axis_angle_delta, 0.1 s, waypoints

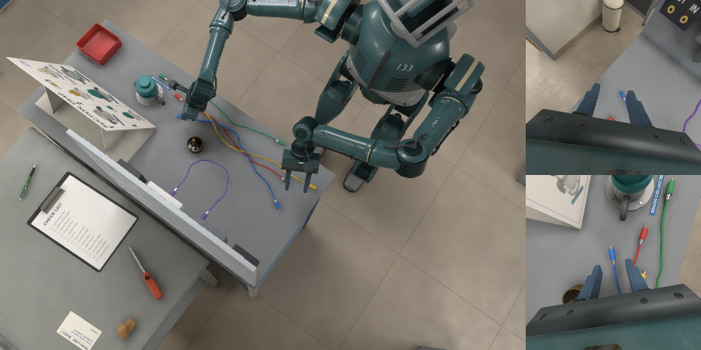R 512 -489 922, 15 -36 -92, -91 -42 1, 42. L 536 -6 1023, 54 30 -79, 48 -88 -1, 47. Base. Camera 935 126 2431, -25 -16 -95, -59 81 2

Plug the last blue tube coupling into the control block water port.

right position: -0.7 1.6 1.1; rotation: -0.90 -0.44 0.00 13.9; gripper: 4.5
left position: 1.4 -4.0 -8.2; rotation: 0.03 -0.06 -1.00 4.1
base: 0.0 0.0 0.0
